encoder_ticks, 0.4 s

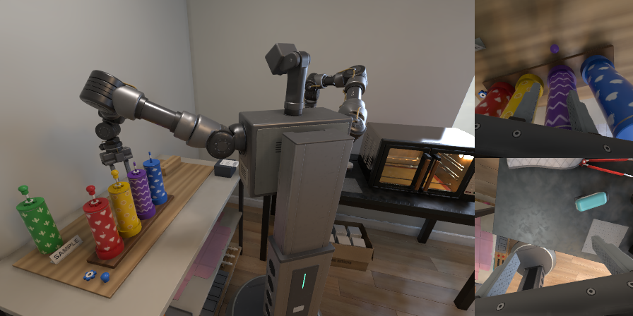R joints 126 38 -130 87 -76 28 133, 563 -386 1115, 0 0 -100, 0 -100 0, 110. L joints -2 119 -27 99 -64 30 -51, 277 660 1053, -12 -8 -99, 54 -84 0, 42. Torso joints 774. Base. Camera -647 370 1532, 88 -21 -43, -24 -97 0
3479,2477,573,3035,1187,2371,3559,110,2029,3406,1738,3177,1319,2394,1470,42,774,0,0,2048

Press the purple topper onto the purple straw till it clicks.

3478,2476,573,3035,1186,2371,3560,110,1784,3306,1867,3068,1366,2353,1448,42,774,0,0,2048
